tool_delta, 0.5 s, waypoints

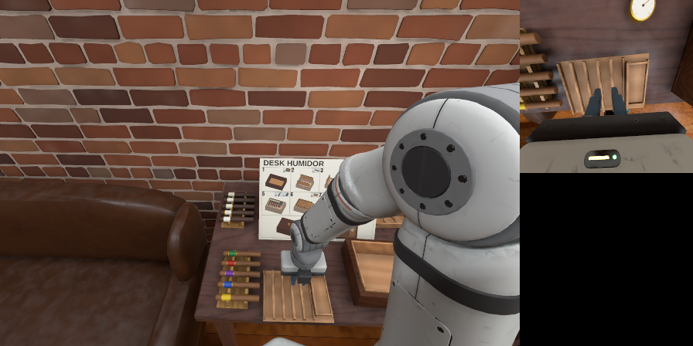R 111 641 291, 0 100 -1, 100 0 -2, 19. Base. Camera 707, 0 64 77, 100 0 0

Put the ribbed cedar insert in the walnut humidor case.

R496496500500500501500 B500500500
